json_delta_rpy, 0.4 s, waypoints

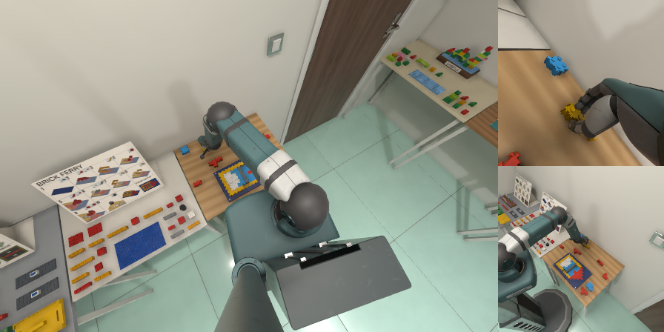R 620 256 23, 7 -2 -100, 89 45 6, 25, tips 15 27 124, 21 67 125, 4 67 125. Base. Camera -2 157 994, 40 -11 -91, -27 -96 0

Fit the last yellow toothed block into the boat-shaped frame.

{"arm": {"position": {"x": 2.7, "y": -0.6, "z": -0.2}, "rotation": {"roll": 0.5, "pitch": 0.3, "yaw": -0.9}, "grip": 0.21, "thumb": {"thumb_x": 1.0, "thumb_y": 3.7, "thumb_z": 1.0}, "index": {"index_x": 0.0, "index_y": -3.4, "index_z": 1.0}, "middle": {"middle_x": 0.0, "middle_y": -4.9, "middle_z": 1.0}}, "base": {"forward": -0.1, "left": 0.0, "turn_left": 0.0}}
